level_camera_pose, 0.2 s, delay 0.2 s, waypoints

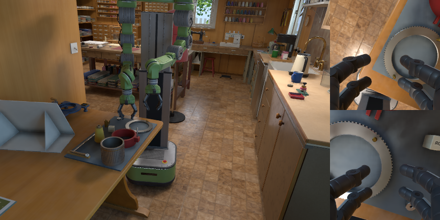R -208 618 1294, 0 100 -1, -99 0 -12, 40, tips 18 -28 147, 18 28 147, -18 28 147, -18 -28 147. L -51 555 1303, 3 99 -12, -99 1 -15, 40, tips 18 28 147, 18 -28 147, -18 -28 147, -18 28 147. Base. Camera 706, 2 40 92, 100 -5 0
R448654573500600499401500488040t500500500i500500500m500500500r500500500 L487639576503599488401501485040t500500500i500500500m500500500r500500500 B500500500

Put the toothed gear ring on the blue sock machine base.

R448656573500600499401500487040t500501499 L484655578500600500401500487041
